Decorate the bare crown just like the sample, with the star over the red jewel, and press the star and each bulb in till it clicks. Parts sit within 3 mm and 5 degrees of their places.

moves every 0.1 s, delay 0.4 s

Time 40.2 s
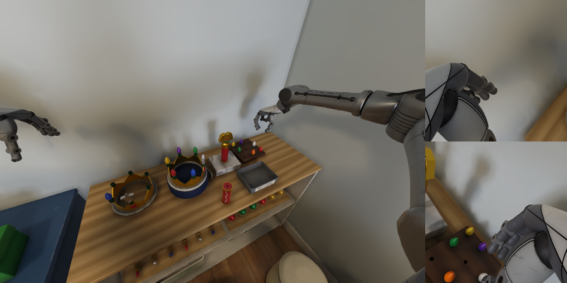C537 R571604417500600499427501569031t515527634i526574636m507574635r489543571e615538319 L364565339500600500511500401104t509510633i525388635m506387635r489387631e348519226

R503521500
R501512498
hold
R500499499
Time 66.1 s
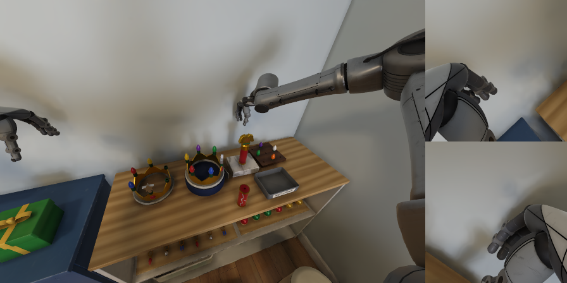C537 R541589416500600502467498594032t515527634i525574636m507574635r489543571e597508322 L364564338500600500511500401104t509510633i525388635m506387635r489387631e348519226

R543529513500502500500e506526506
R538535511e503529508
R531540509500501499500
R524543506500501499500
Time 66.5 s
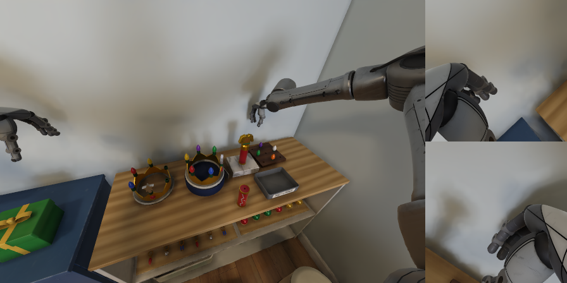C537 R562596423500600501469499595032t515527634i525574636m507574635r489543571e603514322 L364564339500600500511500401104t509510633i525388635m506387635r489387631e348519226

R515542504
R509536501501501500500
R504525500e493516507
R502515499
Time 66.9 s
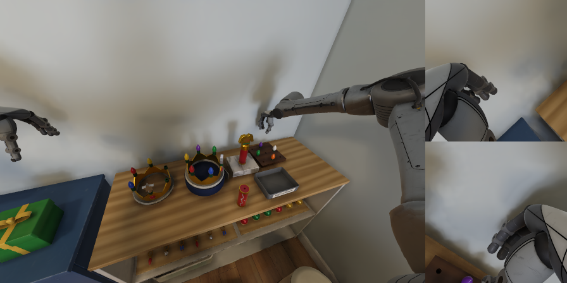C537 R578614428500600500471500596032t515527634i525574636m507574635r489543571e605529325 L364564338500600500511500401104t509510633i525388635m506387635r489387631e348519226

R499507498500501500500t500501500
R500501498
hold
hold
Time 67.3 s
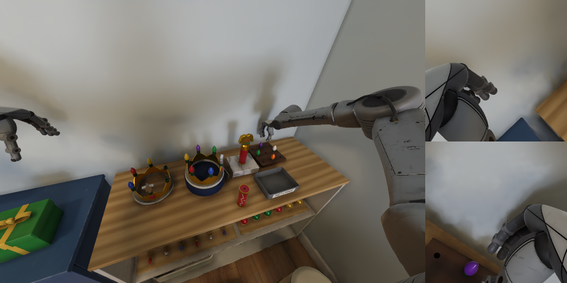C537 R580626429500600500472500596032t515527634i525574636m507574635r489543571e604536327 L364564338500600500511500401104t509510633i525388635m506387635r489387631e348519225

hold
hold
R499499498
hold
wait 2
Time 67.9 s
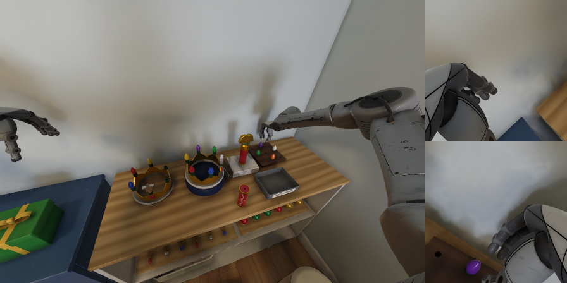C537 R580627429500600500472500596031t515527634i525574636m507574635r489543571e604536327 L364564338500600500511500401104t509510633i525388635m506387635r489387631e348519226

R496505499
R492512500i500498500m500499500
R493519500t500501500
R496522500t500508499i500496499m500497499r500500499
R498519499501500500500t500502500i500497500m500498500r500500501
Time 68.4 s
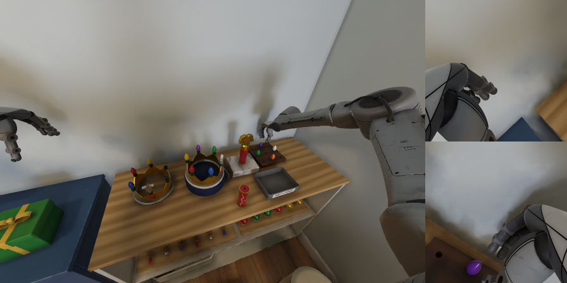C537 R580627429500600500472500596031t515527634i525574636m507574635r489543571e603536327 L364564338500600500511500401104t509510633i525388635m506387635r489387631e348519226

R499514498t500503500i500495500m500496500
R501506498t500502501r500500501
R501501498i500495500m500496501
Rt500503500i500495500m500496500
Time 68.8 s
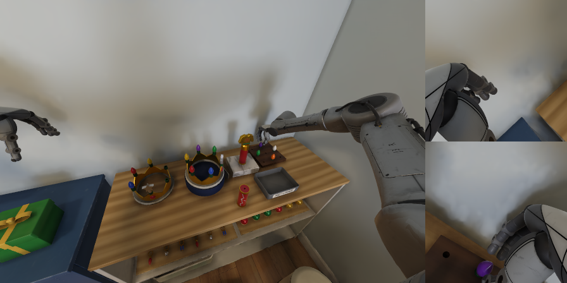C537 R578634429500600499473500596027t515529634i525572635m507573635r489543571e601541330 L364564338500600500511500401104t509510633i525388635m506387635r489387631e348519226

Ri500495500m500495500
R500498498t500500499i500500499m500495500
R500490498i500501499m500495500
R500479498t500501500i500499500m500499500e500487499
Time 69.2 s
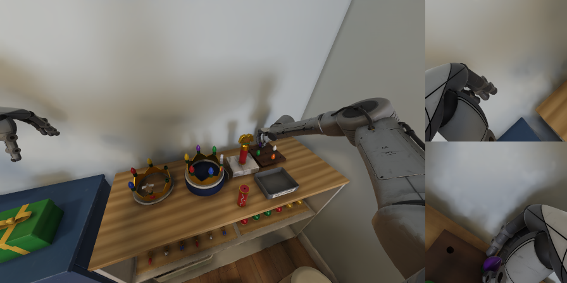C537 R577638429500600500472500596018t516533634i525567636m507568635r489543572e600543330 L364564338500600500511500401104t509510633i525388635m506387635r489387631e348519226

R498465497500501500500t501513497i499492498m500496497r500500498e502478497
R495454496500502500500t502521494i498488497m499492496r500500497e502470495
R490448494500502500500t502523492i498487495m499491495r500500497
R484448492500502500500t502524491i498486495m499491496r500500497
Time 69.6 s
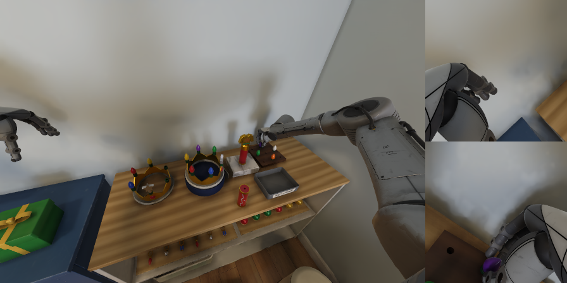C537 R577637429500600500472500596017t515532634i526566635m507564636r489543572e600542330 L364564338500600500511500401104t509510633i525388635m506387635r489387631e348519225

R479450489499503500500t502525490i497483494m500492496r500500497
R474453487499503500500t502525490r500500497e495469493
R468458485500503500500t502525490i496482493r500500497e491469494
R463462483500503500500t502525491i496481493m500492497r500501497e489473496
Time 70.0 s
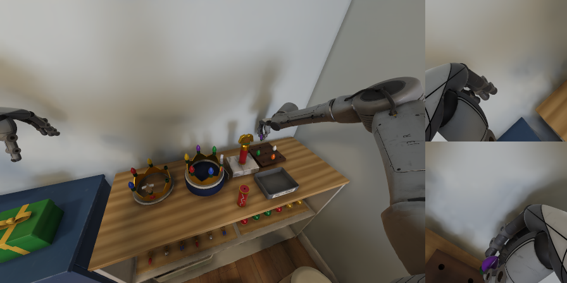C537 R575619429500600501475499597011t516536634i526565636m506560634r489543569e602529327 L364564338500600500511500401104t509510633i525388635m506387635r489387631e348519226

R460467481499502500500t502525491r500501497e488477497
R458472480499502500500t502525490m500492496r500501497e485480499
R455477480499503500500t502525490e482482500
R453481479500503500500t502525490r500501498e480485502
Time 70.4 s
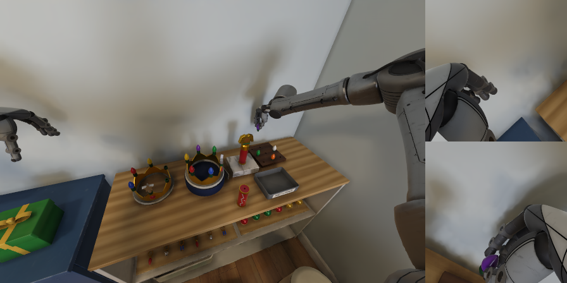C537 R564599424500600501479499598009t516537633i527565636m506560634r489543565e601514323 L364564338500600499511500401104t509510633i525388635m506387635r489387631e348519226

R453485478500503500500t502525490e478487504
R452488478499503500500t502525490r500502499e475488505
R451491478499503500500t502525490i495481492e472490507
R451494478500503500500t502525490e470492507
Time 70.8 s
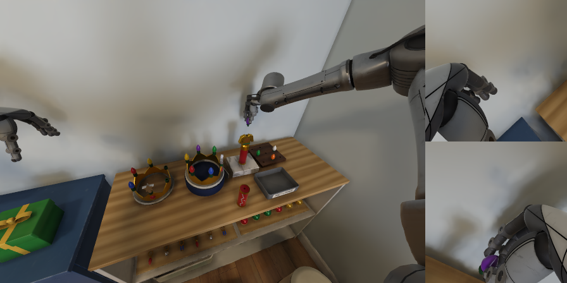C537 R543586415500600500484500599009t516537634i528565636m506560634r489545561e594502321 L364564338500600499511500401104t509510633i525388635m506387635r489387631e348519226

R451497478500503501500t502525490m500493496e468493507
R451500477499503501500t502525490e465495507
R451501478500503500500t502525490e463497508
R452504478500503500500t502525490e461500508
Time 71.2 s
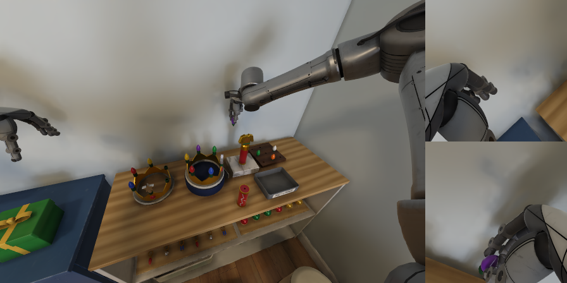C537 R521581406501600500489500599009t516537634i527565636m506560634r489547560e584498323 L364565339500600500511500401104t509510633i525388635m506387635r489387631e348519226

R452506478500503500500t502525490e459501507
R452509478500503500500t502525490m500493497e457504506
R452511478500502500500t502525490e456506505
R452513478500502500500t502525490i495480492e455509505
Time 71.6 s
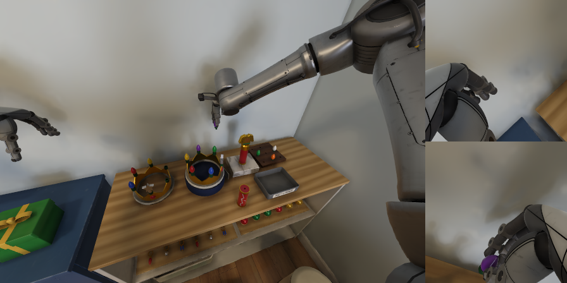C537 R502581398500600500493500600009t516537634i527565636m507560634r489547560e573496325 L364565338500600500511500401104t509510633i525388635m506387635r489387631e348519226

R454516479500503501500t502525490e454512504
R455519479500503501500t502525490e454515502
R457523480500503500500t502525490e454519501
R458526481500502500500t502525490e455523501
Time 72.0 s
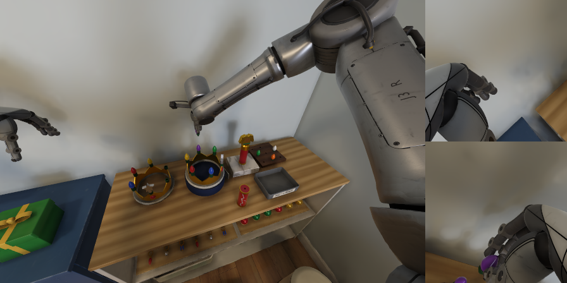C537 R478586388501600500497500600009t516537634i528565636m507560634r489547560e550497328 L364565338500600500511500401104t509510633i525388635m506387635r489387631e349519226

R461531482501502501500t502525490e457527500
R465535484501502501500t502525490
R475537487500502500500t502525490m499494497
R484535491500502500500t502525490
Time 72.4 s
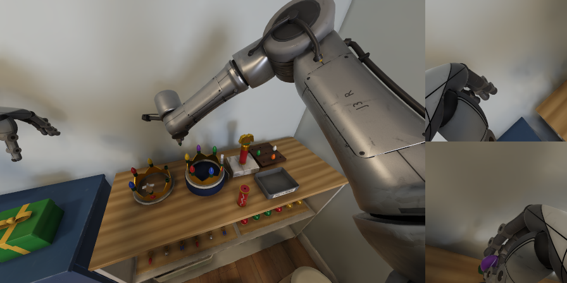C537 R458596380501600499502501600009t516537634i528564636m507560634r489547560e531504328 L364565339500600500511500401104t509510633i525388635m506387635r489387631e349519226

R493528495t502525490i494480491
R498519498t502525490e491516501
R501509499t502525490e494508500
Rt502525490
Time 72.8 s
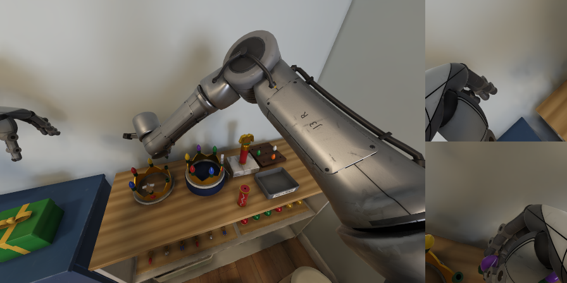C537 R445609375501600499505500600009t516537634i528564636m507560634r489547560e520513328 L365564339500600500511500401104t509510633i525388635m506387635r489387631e349519226

Rt502525490
Rt502525490
R501498499500501501500t502525490
Rt502525490m500495498
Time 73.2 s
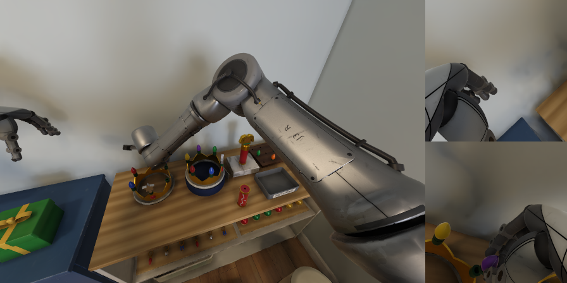C537 R442618374501600500506500600009t516537634i526565636m506560634r489547560e515520329 L365564339500600500511500401104t509510633i525388635m506387635r489387631e349519226

R502500499502500502500t502525490i496479491
R502501499505500504500t502525490
R501501499506500505500t502525490
R501501499505500504500t502525490
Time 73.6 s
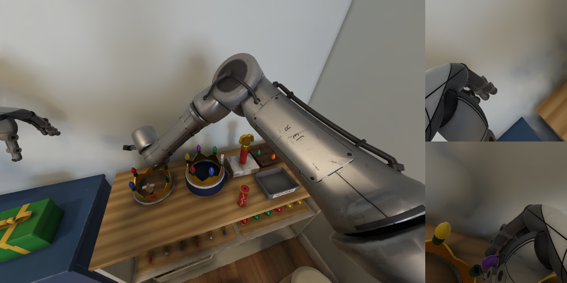C537 R442618374500600500507500600009t516537634i526565636m506559634r489547560e516520329 L365565339500600500511500401104t509510633i525388635m506387635r489387631e349519226

R502503499503500503500t502525490
R502504499t502525490
R501504499t502525490i494479491
R501505499t502525490
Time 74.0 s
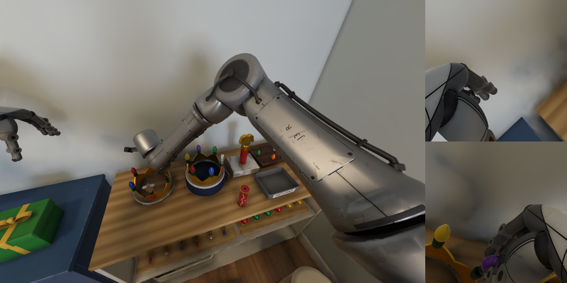C537 R442619374495600506507494600009t516537634i527565636m506560634r489547560e517521330 L365565339500600500511500401104t509510633i525388635m506387635r489387631e349519226

R501505499t502525490
R501504499t501525490i498478491
R501504499t501522492i499480492m501497499e501513504
R501505499t500517494i499482493m501499500e504517506
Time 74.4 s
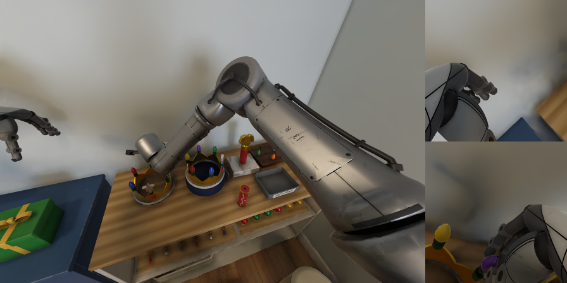C537 R442621374493599508507492599009t516537634i526565636m506560634r489547560e517522330 L365565339500600500511500401104t509510633i525388635m506387635r489387631e349519226

R501506499t500520492i497481492m501498499e503513504
Rt500523491i496480492m500497499
Rt501526489i495479491m500496498
R501504499t501526490
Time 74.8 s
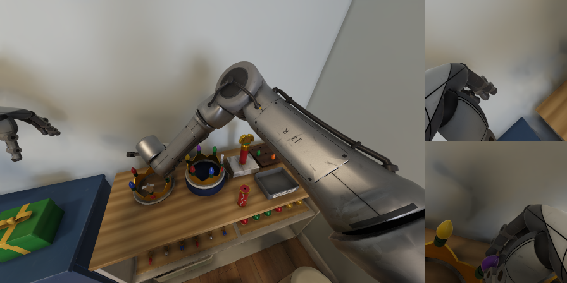C537 R442623374493599508507492599010t516537634i526565636m506560634r489547560e519526332 L365564339500600500511500401104t509510633i525388635m506387635r489387631e349519226

Rt501526490
Rt500517494i498486495m500498499
R501502499t500504499i500497499m500499500
R501501499t500499500i501500500m500501500
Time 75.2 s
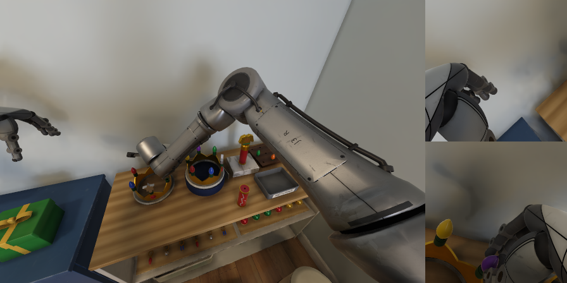C537 R442623374493599509507492599010t516536633i525565636m507559634r489547560e519527332 L364565339500600500511500401104t509510633i525388635m506387635r489387631e348519227

R501499499i500501500
R501495499m500502500
R501486499t500499500i499501500
R503477500500499500500t500497499i500503499m500504500
R510468504500497500500t499493500i500507500m500511501r500498504
R518462510500496500500m500512501r500499505e521473500
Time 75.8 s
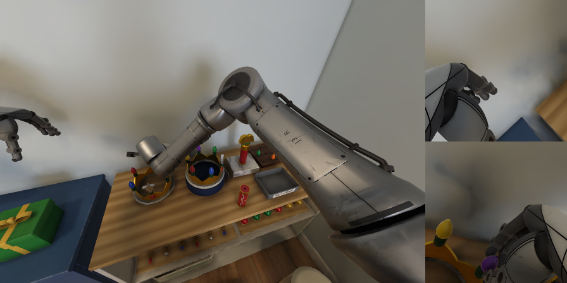C537 R442623374493599508507492599014t516534634i526567636m507561634r489547560e519526332 L365565339500600500511500401104t509510633i525388635m506387635r489387631e349519226

R528462517499495499500r500499506e529471500
R536466521499495499500r500499506e536476502
R540469522499495499500r500499505e540480502
R542472522499494499500r500499504e541484501
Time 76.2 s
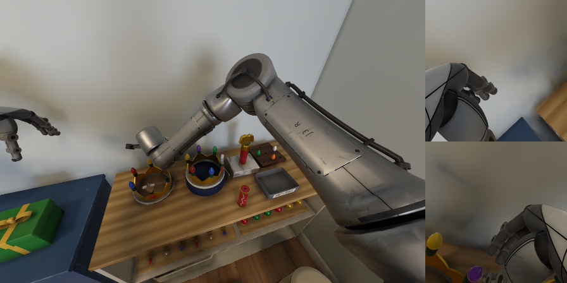C537 R444612376493599508504492600024t515530633i525572636m507568635r489545562e523521332 L365565339500600500511500401104t509510633i525388635m506387635r489387631e349519226

R544474521499494499500e542485499
R546476520499494500500e542487497
R547478520499494500500e542489496
R548481519499494499500e540491494
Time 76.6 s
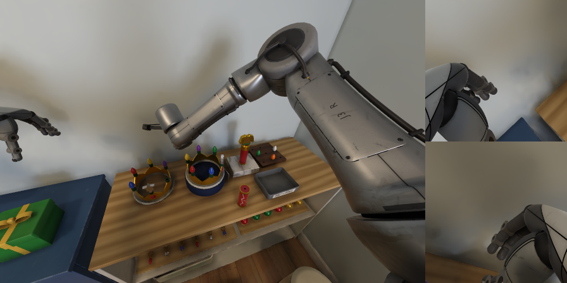C537 R462597386494600506495493600031t515527634i525574636m507574635r489544570e543507332 L365565339500600500511500401104t509510633i525388635m506387635r489387631e349519226

R549482519499493499500e538493493
R550484518499493499500e538495492
R551486517500494499500e536496491
R552489515500494499500e534497490
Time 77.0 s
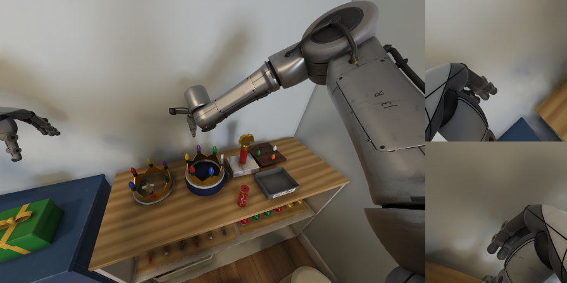C537 R479588394494600505487494599031t515527634i525574636m507574635r489544571e558502331 L364565339500600500511500401104t509510633i525388635m506387635r489387631e349519226

R553491514499493499500e532498489
R553493513499493499500e530500489
R554497512500494499500e528502490
R554501511500494499500
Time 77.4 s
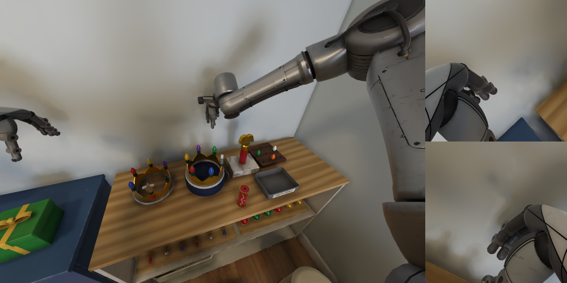C537 R500582401495600503477496597031t515527634i525574636m507574635r489544571e575499326 L364565338500600500511500401104t509510633i525388635m506387635r489387631e348519226

R554505509499493499500
R554508508499493499500
R552513506500493499500e523513494
R551519505500494499500e521516496
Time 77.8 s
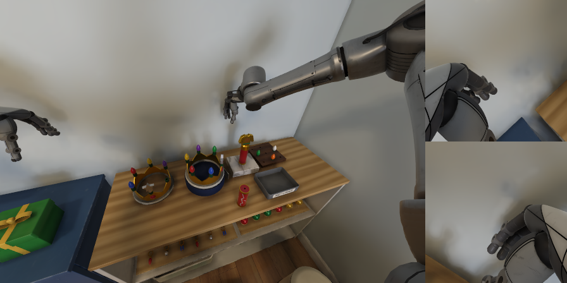C537 R526580408496600502465497594031t515527634i525574636m507574635r489544571e593499320 L364564339500600500511500401104t509510633i525388635m506387635r489387631e348519226

R548525503500494498500
R544532502500494498500
R538538501499494499500
R532543500499494499500
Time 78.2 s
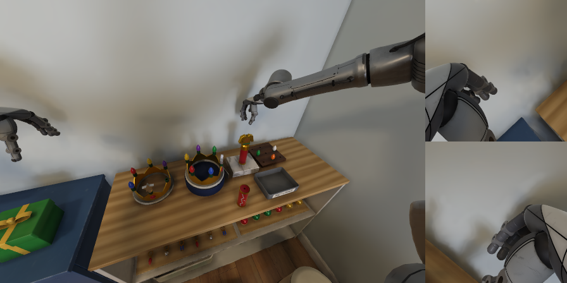C537 R546585411497600501457498590031t515527634i525574636m507574635r489544571e602503317 L364565339500600500511500401104t509510633i525388635m506387635r489387631e348519226

R524547499500494499500e506531508
R518549498501495499500e502529509
R511545498500496499500e499529510
R506539498500496499500e498527509
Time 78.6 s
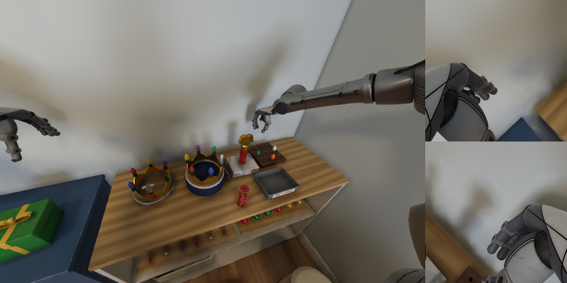C537 R564600412498600500449500586031t515527634i525574636m507574635r489544571e611514316 L364565339500600500511500401104t509510633i525388635m506387635r489387631e348519226

R503527498e497520508
R502517498501499500500e497512505
R501507499
R500501499500500500500
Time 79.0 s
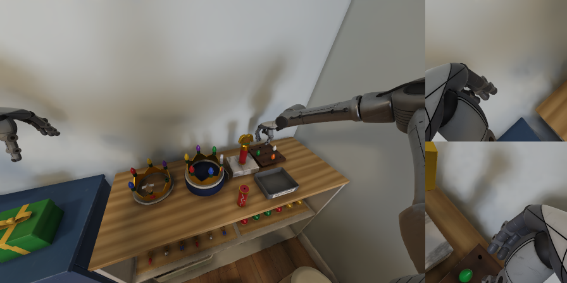C537 R571623411500600499442501581031t515527634i525574636m507574635r489544571e613529320 L364565338500600500511500401104t509510633i525388635m506387635r489387631e348519226

hold
hold
R496504497
R492511495i500498499m500499500
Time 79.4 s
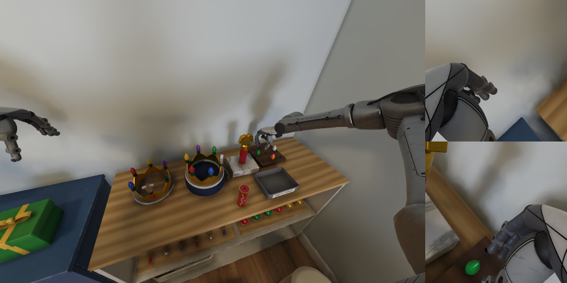C537 R571627412500600500441500581031t515527634i525574636m507574635r489544571e612531321 L364564338500600500511500401104t509510633i525388635m506387635r489387631e348519226

R493518495t500499500m501500500
R495522496t500505499i500496499m500498499
R498519498t500500501i500500501m500499500
R500513499t500503501i500497501m500496501
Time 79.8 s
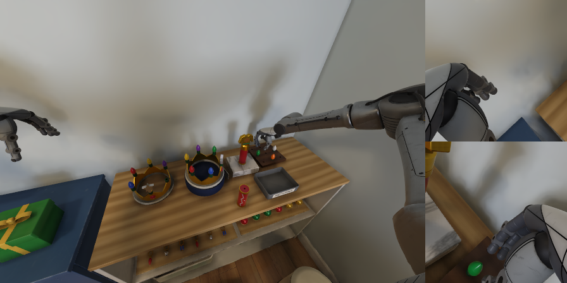C537 R570629411500600500441500581031t515527634i525574636m507574635r489544571e612531321 L364564338500600500511500401104t509510633i525388635m506387635r489387631e348519226

R500507498t500502501i500496500
Rt501505500i500494499m500495500
Rt501505500i500494500m500494500
Rt501505500m500494500
